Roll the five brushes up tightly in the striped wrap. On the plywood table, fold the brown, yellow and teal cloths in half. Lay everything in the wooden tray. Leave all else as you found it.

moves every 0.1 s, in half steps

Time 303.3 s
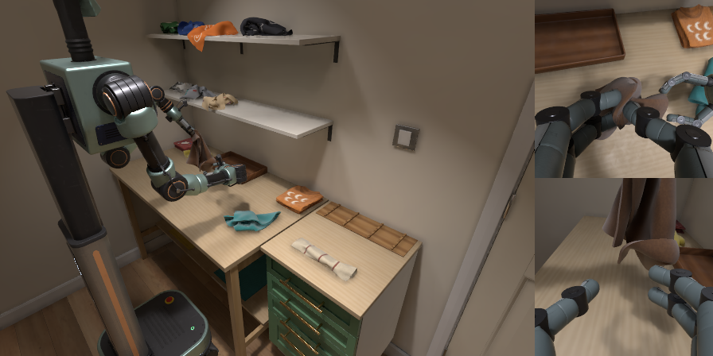C528 R428656565435528570570486570046t500468645i512531646m488531646e415619467 L405616589554582519548489413000t500507643i512490645m488490646e336621533

hold
hold
hold
hold
hold
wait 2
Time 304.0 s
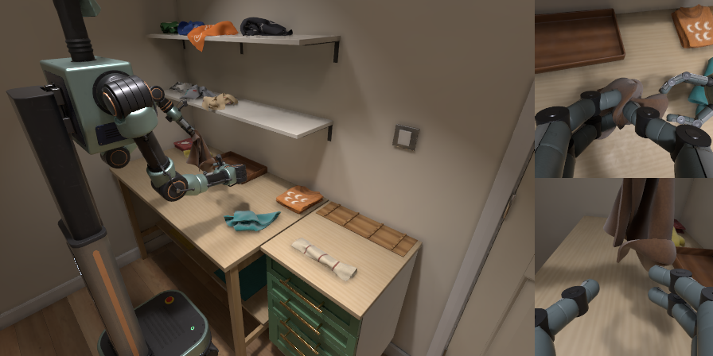C528 R428656565435528570570486570046t500468645i512531646m488531646e415619467 L405616589554582519548489413000t500507643i512490645m488490646e336621533

R500498497500502503500 L500498497
R502498496 L502498496499500499500
R503498492500504503500t500504500i500497500m500497500 L505498493497502497500
R503498489498506504500t500501500i500498500m500499500 L508496491496504496500
R505498485495508507500t500503500i500498500m500498500 L513496488495504494500
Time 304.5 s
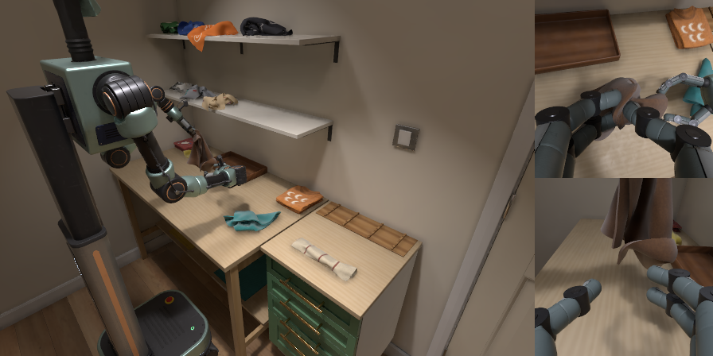C528 R429656564437526573573489568043t500470645i512530646m488530646e414620465 L407615588556581516546486412000t500507643i512490645m488490646e336621534

R507498481495510510500t500500501 L515496487493506493500
R508498479497512511500 L516496485493506493500
R508498482497512508500t500501500 L516496485493506493500
R508500482495512510500t500500499 L516496485493506493500
R508500482495512510500t500502499 L516498485493506493500
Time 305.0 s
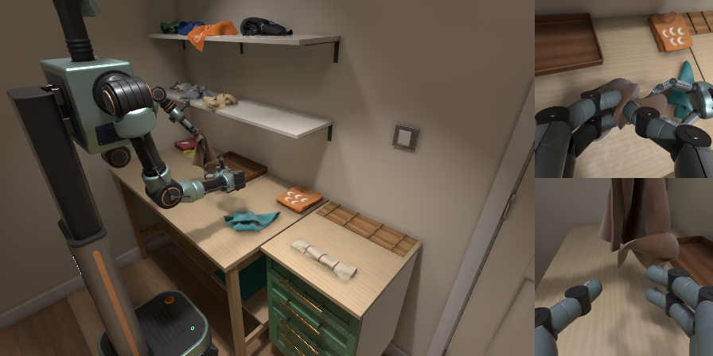C528 R432656560442524578580498560041t500470646i512529646m488529646e413621459 L411615585561579509541478411000t500507643i512490645m488490645e336621534

R508498482495510510500t500501500i500499500m500499500 L516498485492506491500
R508498482497510508500t500499500i500500501m500500501 L516496485492506491500
R507498481498512510500t500503500i500497500m500497500 L515496487492508494500
R507498481497512511500t500501500i500498500m500498500 L515496487493508493500
R507500483497510508500t500504499i500497499m500497499 L513496488495504494500
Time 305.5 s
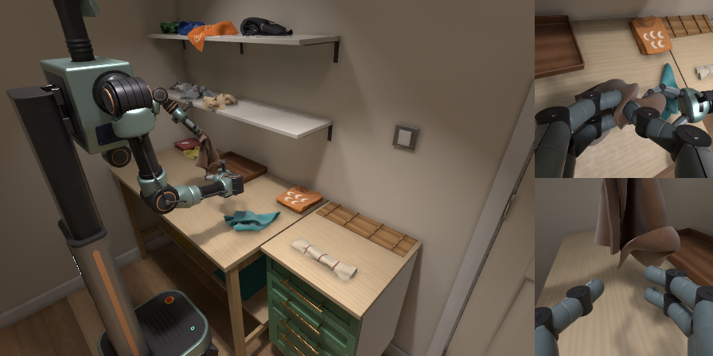C528 R435656555449522583586509551038t500472645i512527647m488527647e411622452 L417614581567574499533469411000t500507643i512490645m488490645e336621535

R505498488497508505500t500499500i500499500m500500499 L509498489496504496500
R503498492m500501500 L506498492497504497500
R502498496500502503500m500501500 L503500495497502497500
L501498499
hold
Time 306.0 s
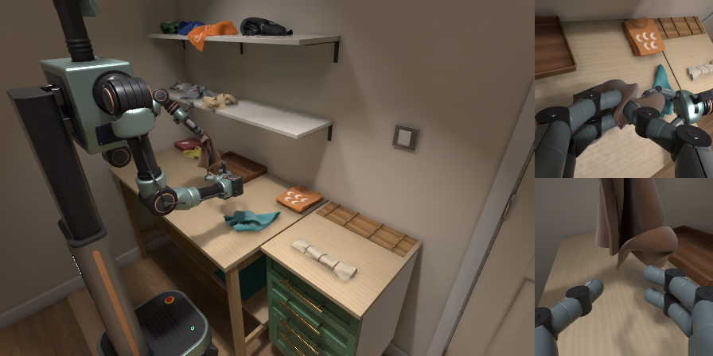C528 R436656553451522584587512548038t500472645i512527647m488527646e410622450 L418615580569572496530466411000t500507643i512490645m488491645e336621535

hold
hold
hold
hold
R499498499
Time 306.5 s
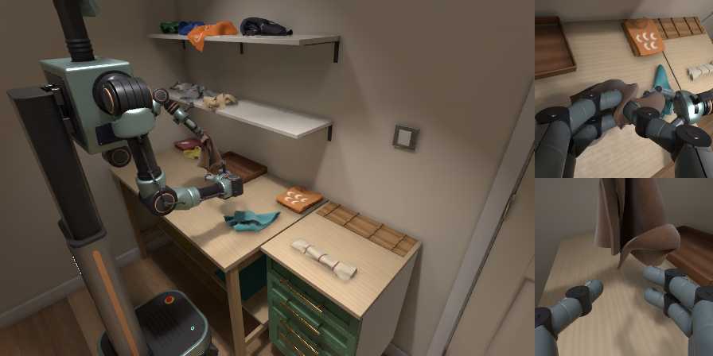C528 R436656553451522584587512548038t500472645i512527647m488527646e410622450 L418614580569572496530466411000t500507643i512490645m488491645e336621536

hold
hold
hold
hold
hold
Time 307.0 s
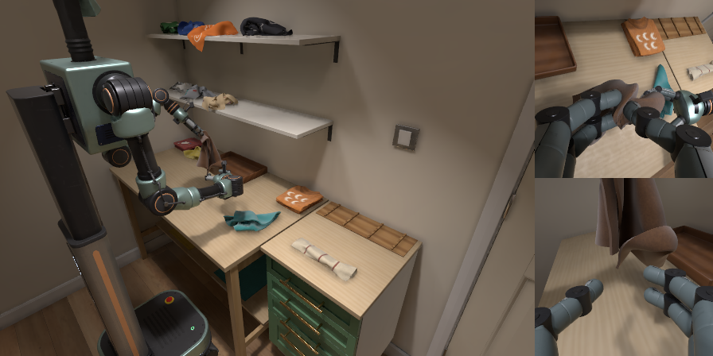C528 R436656553451522584587512548038t500472645i512527647m488527646e410622450 L418614580569572496530466411000t500507643i512490645m488491645e336621536

hold
hold
hold
hold
hold
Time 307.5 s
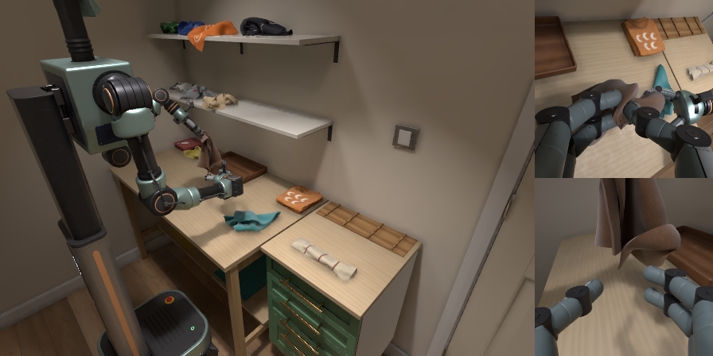C528 R436656553451522584587512548038t500472645i512527647m488527646e410622449 L418614580569572496530466411000t500507643i512490645m488491645e336621536

hold
hold
R497502503500498503500t500502500i500498500m500499500
R495506510501496504500t500504499i500496499m500497499
R493512519501490507500t500501500i500499500m500499500
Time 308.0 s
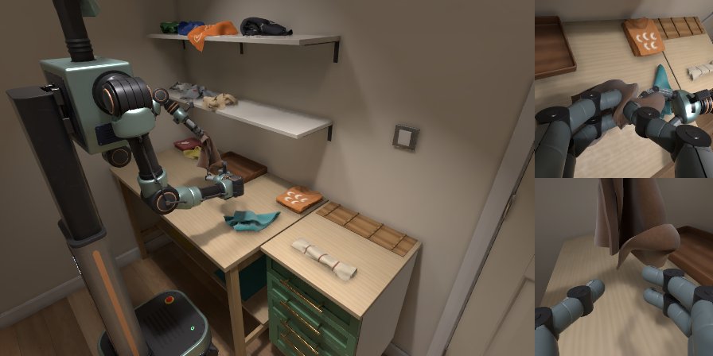C528 R435657555448520583585514550034t500474645i512524646m488526646e411622451 L418614580569572496530466411000t500507643i512490645m488491645e336621536

R490516528501486510500t500504499i500497499m500497499
R487516533501486510500t500499500i500500501m500501500
R484516533500488508500t500503500i500497500m500498500
R480512531500490506500t500501501i500499500m500499501 L497498497
R477508528500494503500t500501500m500500501
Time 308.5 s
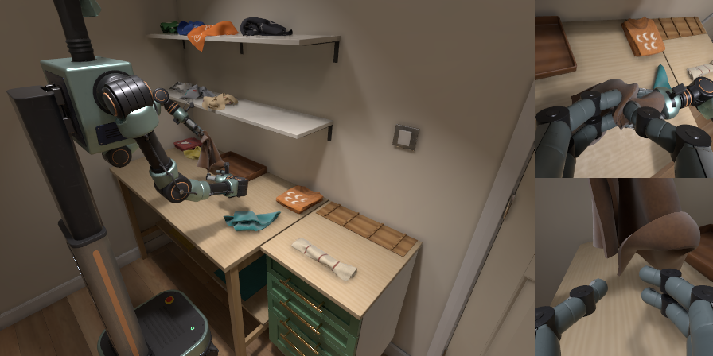C528 R431661564438515577578520560030t500476645i512523646m488524646e418619464 L418614580569572496530466411000t500507643i512490645m488491645e336621535

R477506528t500504499i500496499m500497500
R476506530t500499500i500500501m500501500
R474504531t500503500i500498500m500498500
R474504528t500500501i500500501m500498500
R480502520t500501500i500498499m500498500
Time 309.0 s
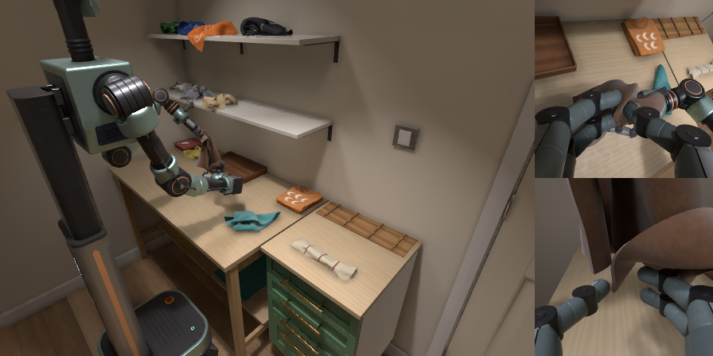C528 R425663571437515576578520560027t500478645i512521647m488523646e417618472 L418614580569572496530466411000t500507643i512490645m488491645e336621535

R488498511t500500501i500501500m500498500
R494498502i500501500
Ri500501500
hold
hold
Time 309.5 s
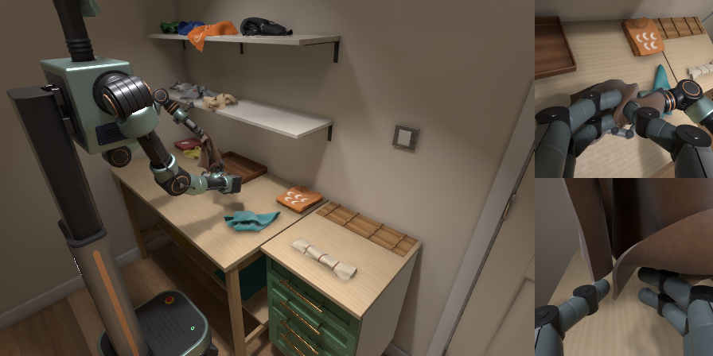C528 R423663573437515576578520560026t500478646i512521646m488521646e416617473 L418614580569572496530466411000t500507643i512490645m488491645e336621535

hold
hold
hold
hold
hold
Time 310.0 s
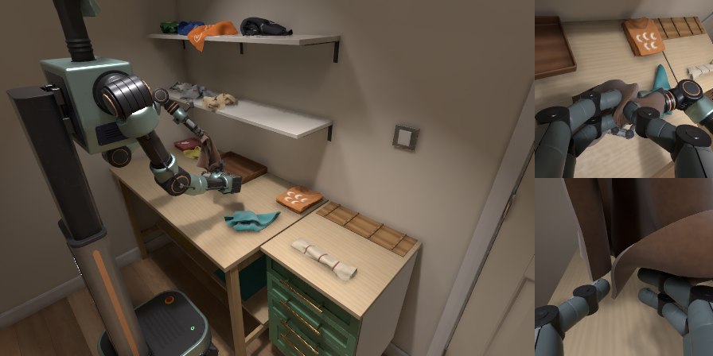C528 R423663573437515576578520560026t500478646i512521646m488521646e416617473 L418614580569572496530466411000t500507643i512490645m488491645e336621535

hold
hold
hold
hold
hold
hold
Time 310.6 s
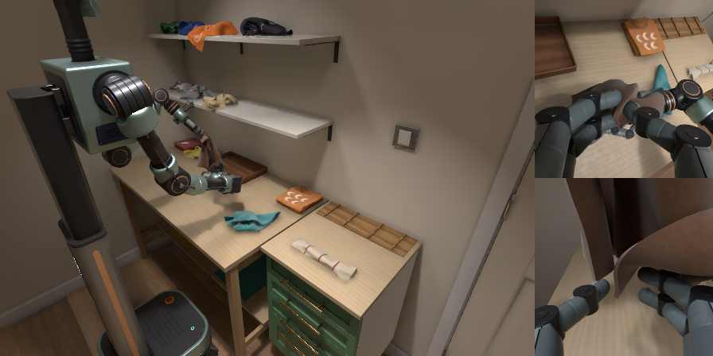C528 R423663573437515576578520560026t500478646i512521646m488521646e416617473 L418614580569572496530466411000t500507643i512490645m488491645e336621535

hold
hold
Rt500503499i500497500m500497500
R497498500t500505499i500498500m500498500
Rt500512496i500492498m500492498
R497496500t500504500i500496500m500496500
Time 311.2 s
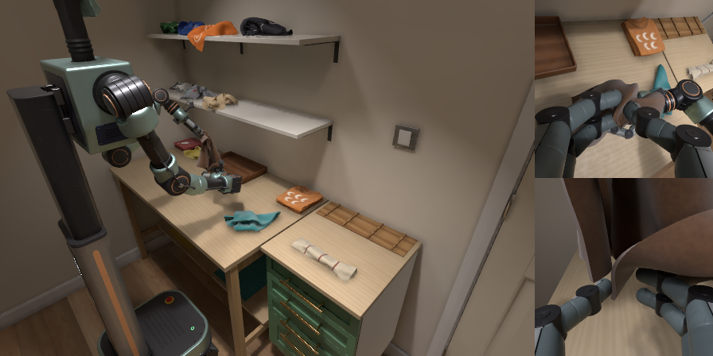C528 R423663573437515576578520560021t500481645i512519646m488519646e416617473 L418614580569572496530466411000t500507643i512490645m488491645e336621535

R497496500t500503501i500496501m500496501
R496498501t500500502i500498501m500498501
Rt500503501i500496501m500496501
R499496501t500504500i500495500m500495500
Rt500505500i500495500m500495500
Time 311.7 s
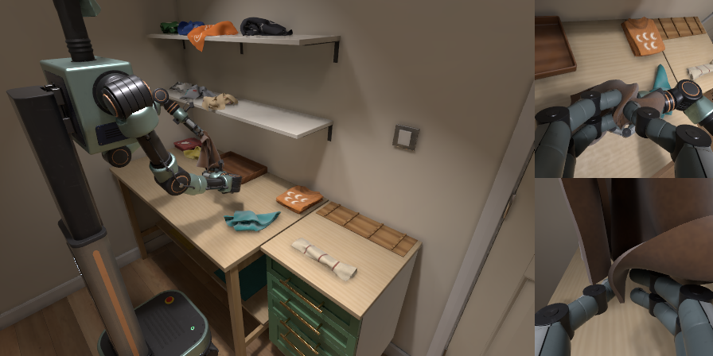C528 R423663574437515576578520560008t500488645i512513647m488513647e416617473 L418614580569572496530466411000t500507643i512490645m488491645e336621535

R497496500t500505500i500494500m500494500
Rt500505500i500495500m500495500
R499498499t500505500i500494500m500494500
Rt500506499i500493499m500493499
Rt500502499i500492499m500492499
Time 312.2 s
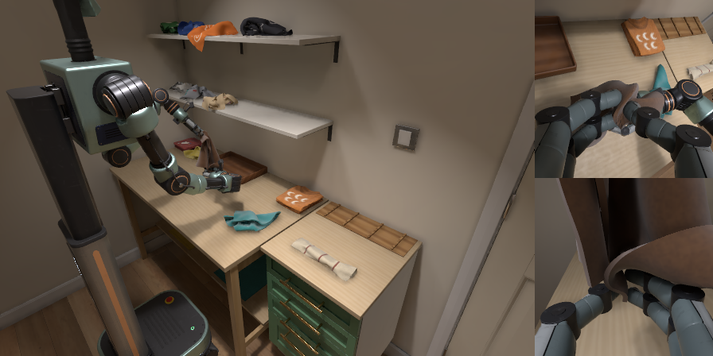C528 R423663574437515576578520560001t500491647i512509648m488508648e416617473 L418614580569572496530466411000t500507643i512490645m488491645e336621535

Rt500505498i500494498m500495498
Rt500516492i500487494m500487494
Rt500527486i500480490m500481490
Rt500531482i500476487m500477487
hold
Rt500528483
